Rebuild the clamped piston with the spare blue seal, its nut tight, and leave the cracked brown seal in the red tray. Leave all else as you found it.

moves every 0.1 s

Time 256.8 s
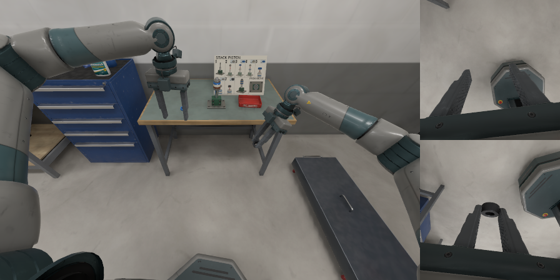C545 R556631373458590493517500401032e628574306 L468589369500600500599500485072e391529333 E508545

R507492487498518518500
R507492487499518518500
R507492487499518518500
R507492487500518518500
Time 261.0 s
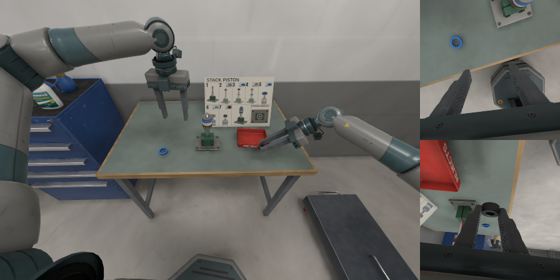C545 R560627366430571512483500402032e647584282 L468589369500600500599500485072e391529333 E508545

hold
R499506502 L504502505
R498513503 L509502510
R496524504 L520504520
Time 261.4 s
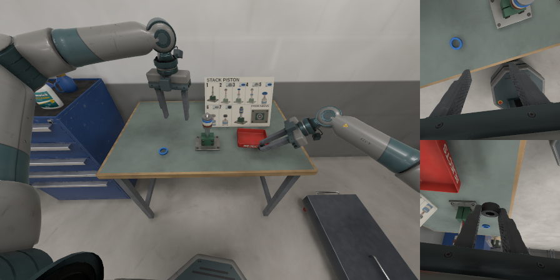C545 R560629367430571512483499402032e646584283 L469590370500600500599500485072e392529334 E508545

R495532506 L530505530
R494538508 L539507539
R495540509 L544507544
R495540509 L546508546e562505522
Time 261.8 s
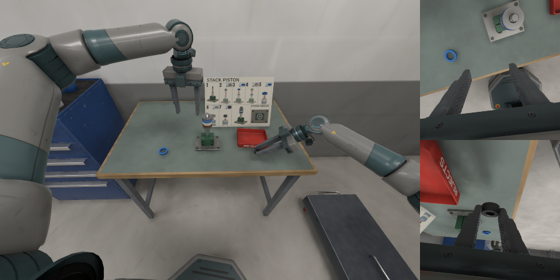C545 R558641369430570512483499402032e643590284 L480592382500600499599500485072e406530341 E508545

R494538508 L545510546e565506520
R495532507501501500500 L541515542
R495525505 L535521536
R498518502 L522523523
